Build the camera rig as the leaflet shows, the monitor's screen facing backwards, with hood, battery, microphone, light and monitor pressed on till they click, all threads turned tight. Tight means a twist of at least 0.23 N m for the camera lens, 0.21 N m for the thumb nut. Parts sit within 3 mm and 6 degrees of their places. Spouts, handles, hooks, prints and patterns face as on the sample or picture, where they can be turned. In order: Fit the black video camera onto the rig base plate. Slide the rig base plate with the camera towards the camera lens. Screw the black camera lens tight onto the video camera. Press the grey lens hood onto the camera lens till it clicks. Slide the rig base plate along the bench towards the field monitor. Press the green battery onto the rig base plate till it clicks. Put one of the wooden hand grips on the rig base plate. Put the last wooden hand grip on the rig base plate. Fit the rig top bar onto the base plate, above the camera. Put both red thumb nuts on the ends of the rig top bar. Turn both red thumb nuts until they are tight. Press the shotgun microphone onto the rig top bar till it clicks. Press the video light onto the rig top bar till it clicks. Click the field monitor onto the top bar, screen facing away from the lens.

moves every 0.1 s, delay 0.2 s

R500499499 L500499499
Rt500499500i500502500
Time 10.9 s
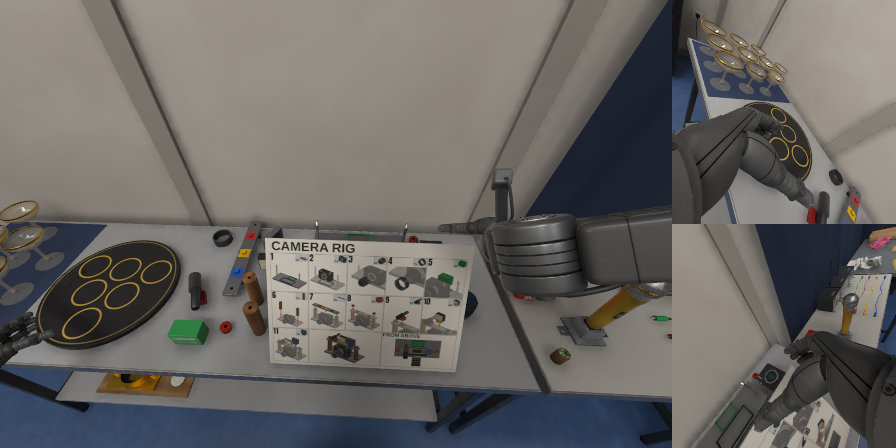C544 R557581333465562571594524525080t512489603i518589604m503590605r489590602l476588586e610518269 L366618307547527584588477458081t513510603i518411604m503411605r489410602l476412586e419618210

Rt500493497i500508496m500505498r500502499
Rt500486492i500515491m500512493r500508496l499504497
Rt499483489i500519487m500515490r500512493l499508494
Rt500486488i500517487m500514489r500518488l498514487
Rm500511492r500513490l499513489
Rt500496496i500503496m500506495r500509493l498511488
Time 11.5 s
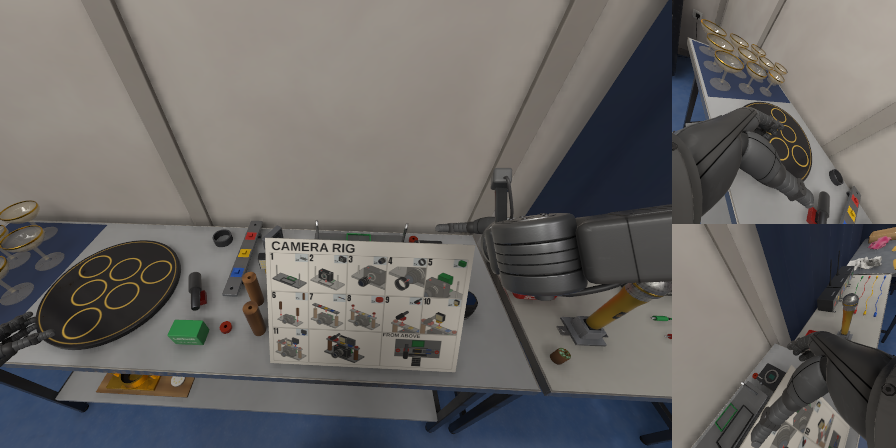C544 R557581333465562571594524525080t512474595i518605596m503602597r489599597l476592583e610518269 L366618307547527584588477458081t513510603i518411604m503411605r489410602l476412586e419618210

Rt500499499
hold
Rr500500499 B501496505
Rl501500500 B504485518
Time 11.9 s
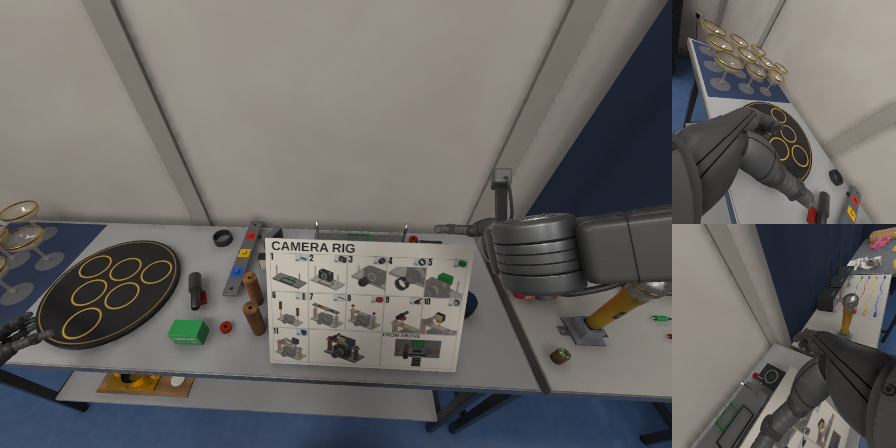C544 R557581333465562571594524525080t512469589i518610590m503610591r489611588l474605570e610518269 L366618307547527584588477458081t513510603i518411604m503411605r489410602l476412586e419618210

L502499499 B507472536
Rl500500501 B511460551
B513452560
R504501500l500501500 B515448564
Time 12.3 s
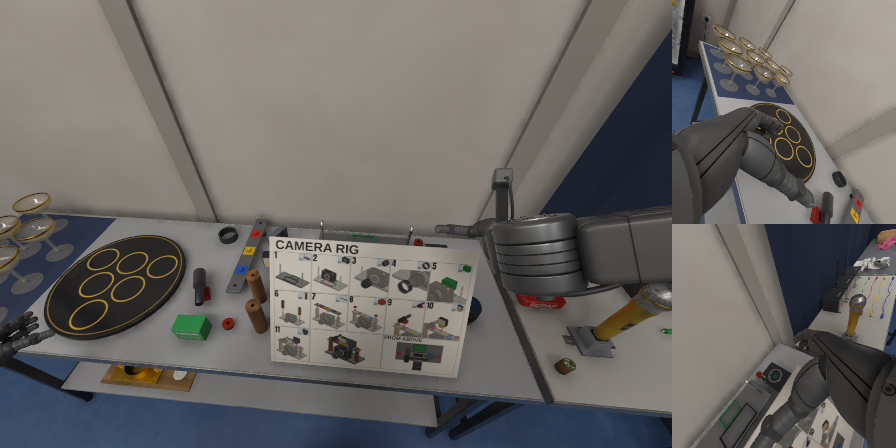C544 R558581333466562571594523525080t512469589i518610590m503610591r489611588l474605570e614519271 L367619307547527584588476458081t513510603i518411604m503411605r489410602l476412586e424618208

B515450563
B513455557
B509465545
B506478528
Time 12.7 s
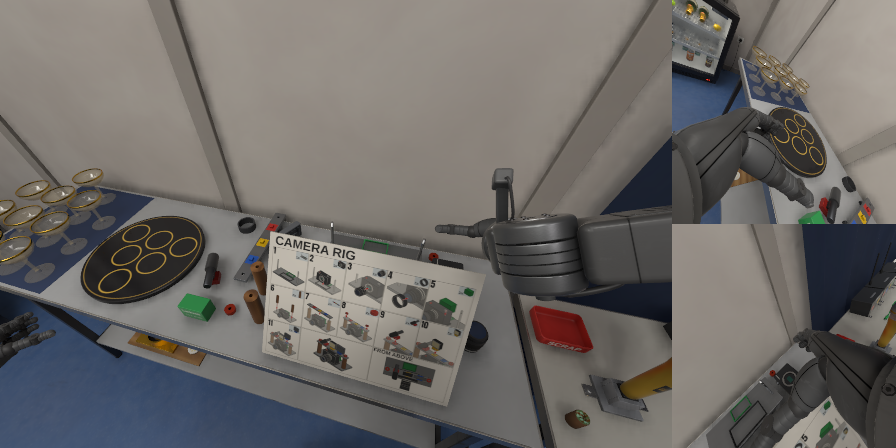C544 R556582333465562571594524525080t512469589i518610590m503610591r489611587l474604571e610518271 L365618307547527584588477458081t513510603i518411604m503411605r489410602l476412586e420618209

B503492511
hold
hold
hold
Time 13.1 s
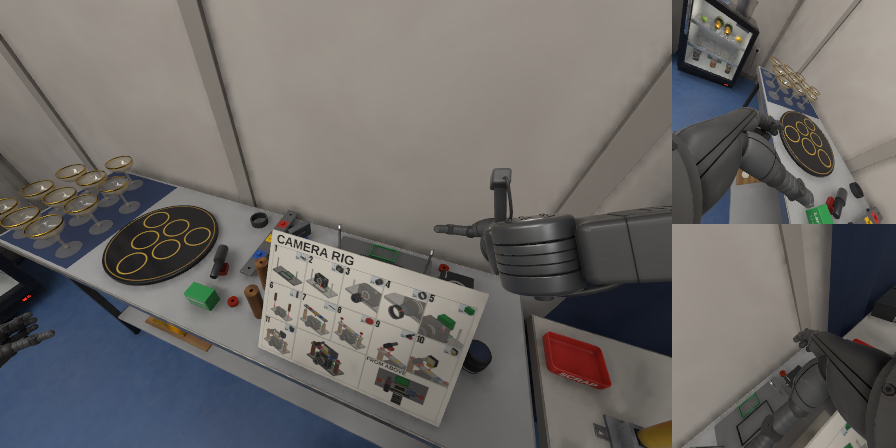C544 R556582333465562571594524525080t512469589i518610590m503610591r489611587l475604571e608518269 L365618307547527584588477458081t513510603i518411604m503411605r489410602l476412586e418618210

hold
hold
hold
hold
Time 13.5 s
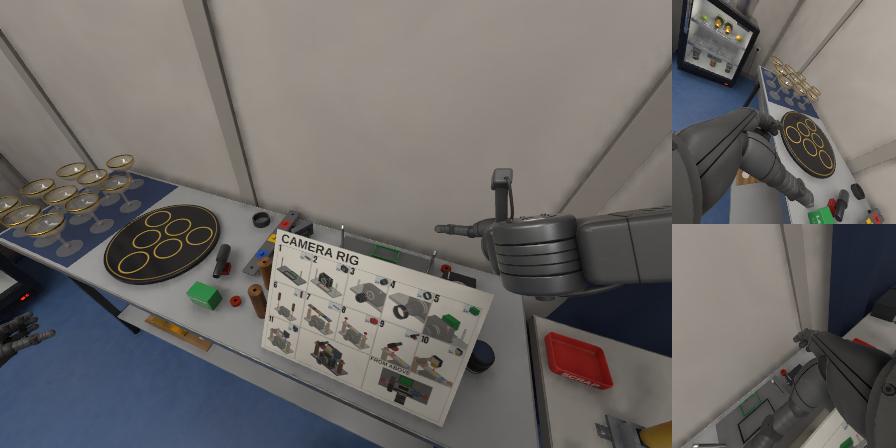C544 R557581333465562571594524525080t512469589i518610590m503610591r489611587l475604571e610518269 L366618307547527584588477458081t513510603i518411604m503411605r489410602l476412586e419618210

hold
hold
hold
R501500499500500501500r500500501l500500501
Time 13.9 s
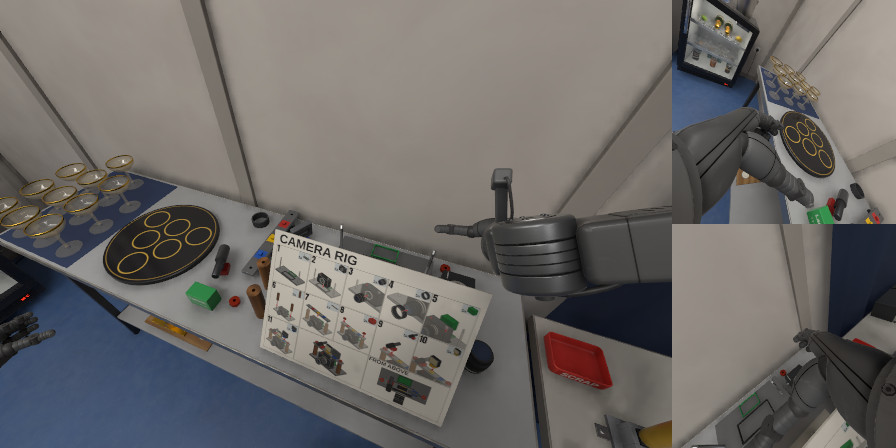C544 R557581333465562571594524525080t512469589i518610590m503610591r489611587l475604571e610518268 L366619307547527584588477458081t513510603i518411604m503411605r489410602l476412586e419618210

R502500501500500505500t500504504i500494505m500494505r500494505l502495505
R502501503500501510500i500490508m500490508r500490508
R503503506499501515500t500504504i500496504m500495504r500494504l501497503
R504504508499501520500i500495503m500495503r500495503l501498502
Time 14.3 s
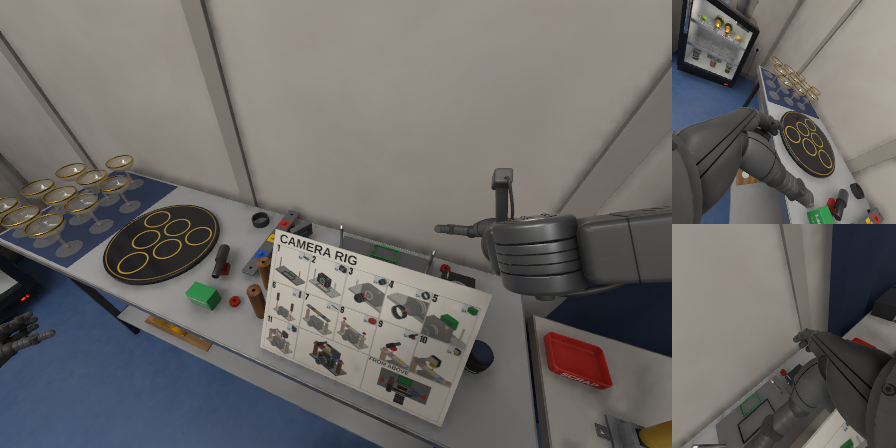C544 R557582333464561571593526525080t512471591i518607592m503607593r489608591l475601574e611520267 L366618307547527584588477458081t513510603i518411604m503411605r489410602l476412586e419618210

R505505510499501523500m500498502l500498502e524529483
R505505511499501525500t500502501m500498502e526538482
R505505511498501526500t500504502i500499501e524540482
R506505511498501526500t500504503i500501500m500499501e519534482
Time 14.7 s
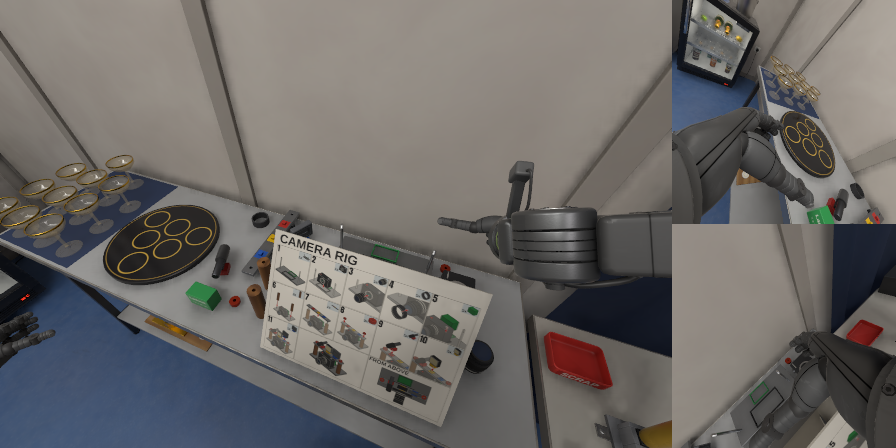C544 R557583337451551570584549523080t512474594i518600597m503601599r489601595l476598577e618528263 L366619307547527584588477458081t513510603i518411604m503411605r489410602l476412586e419618210

R506505511499502526500t501513506i500494503m500495501
R505506511499502526500t500501501i500501500m500499500
R504506511499502527500i500501500m500501499
R504506511499501527500
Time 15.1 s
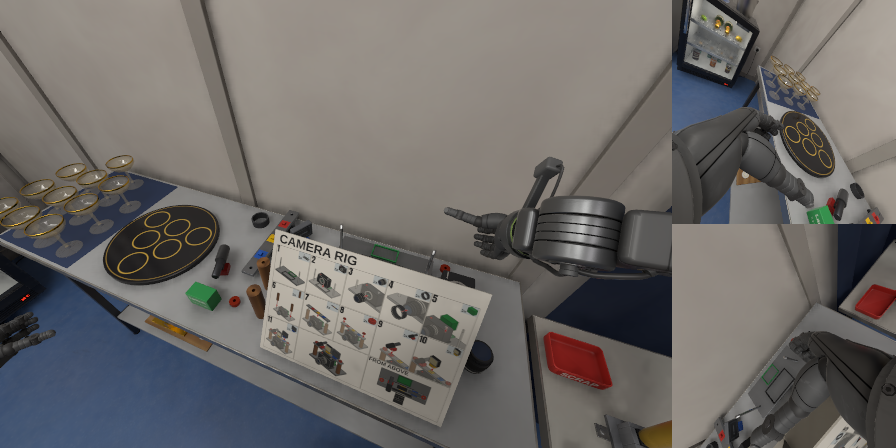C544 R558584340440539570570569521080t513482599i518598598m503598600r489601595l476598578e623537258 L366618307547527584588477458081t513510603i518411604m503411605r489410602l476412586e419618210

R504505511499501526500
R504506511499501526500
R504506511499502526500
R504506511499502526500e502508497
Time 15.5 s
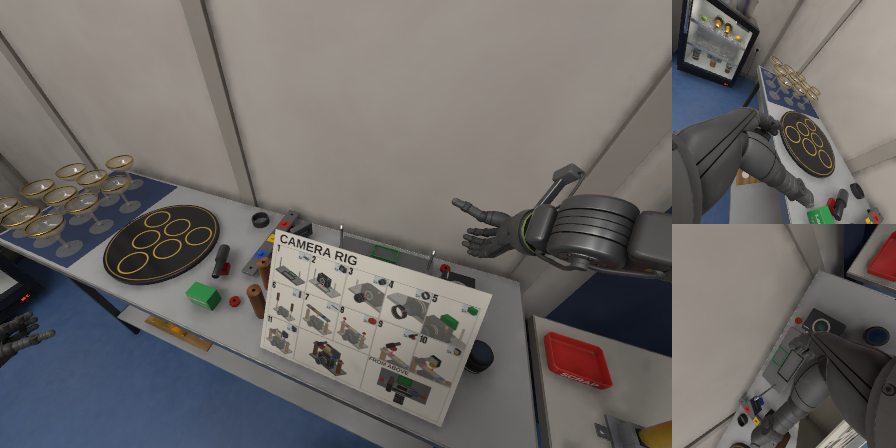C544 R559586344433521571547586519080t512479597i518600598m503600598r489601595l476598578e625543255 L366618307547527584588477458081t513510603i518411604m503411605r489410602l476412586e419618210

R504505511499501526500e501509499
R503506511498501526500e502511499
R503506511498501526500
R503506511498502526500
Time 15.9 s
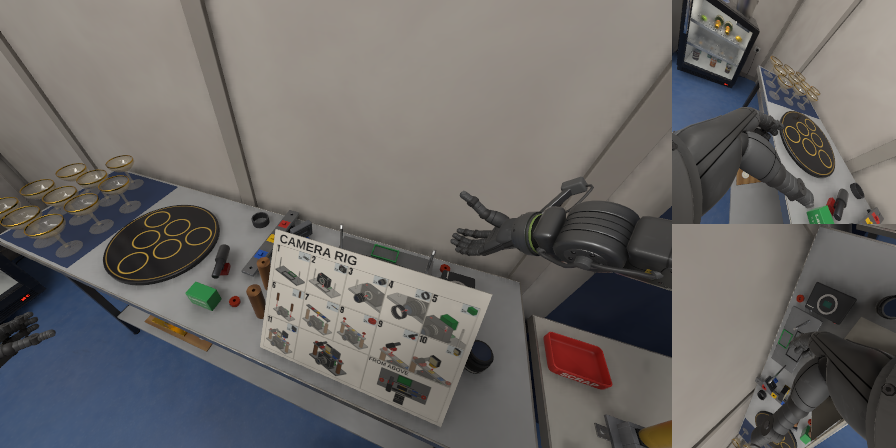C544 R560587348430503571521596517080t512479597i518600598m503600598r489601595l476598578e626546254 L366618307547527584588477458081t513510603i518411604m503411605r489410602l476412586e419618210

R503505512499503526500
R503505511498504525500
R504505511497506525500
R505505509496508525500
